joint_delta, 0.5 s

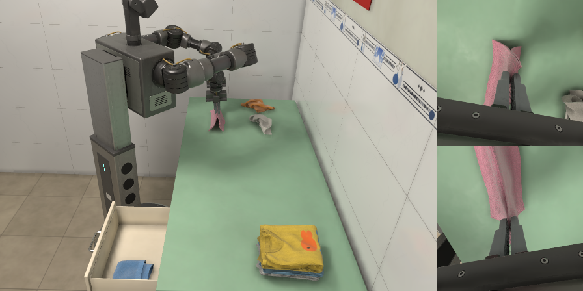R joints 96 11 -114 105 -70 -3 -42, 476 -103 894, 6 -6 -100, 72 -69 8, 5. L joints 91 -1 -109 62 -69 8 21, 608 32 894, 6 -6 -100, 71 -69 8, 4. Torso joints 757. Base. Camera -857 -1407 1838, 61 59 -53, 71 -71 3

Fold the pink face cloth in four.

R552494449539510493534499 L510508521535530471527497 T499 B500500500
